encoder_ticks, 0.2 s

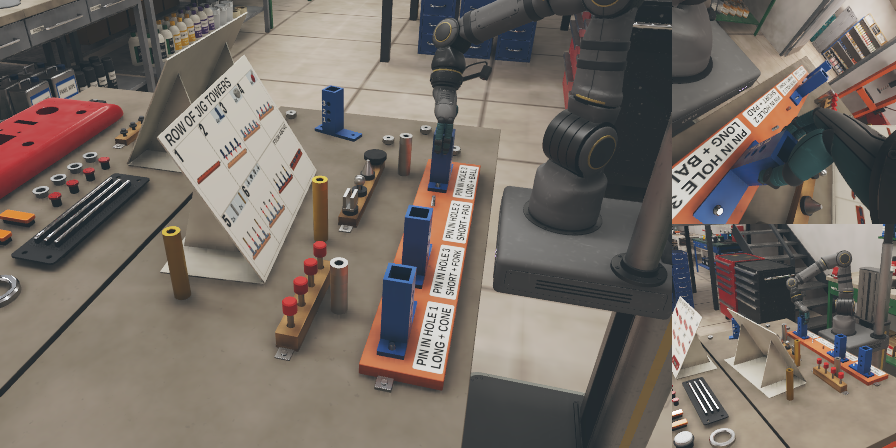R joints -43 -11 -68 124 22 76 -123, 309 -50 993, 0 -4 -100, -1 100 -4, 42, tips 13 6 105, 18 60 105, 3 61 105. Torso joints 531. Base. Camera 218 1090 1521, 23 -81 -54, -96 -27 0
1555,1924,1270,3464,2295,2911,654,42,13,6,105,18,60,105,3,61,105,531,0,0,2048

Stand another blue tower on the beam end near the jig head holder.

1563,1907,1287,3457,2284,2920,675,49,13,4,104,18,69,105,3,70,105,531,0,0,2048
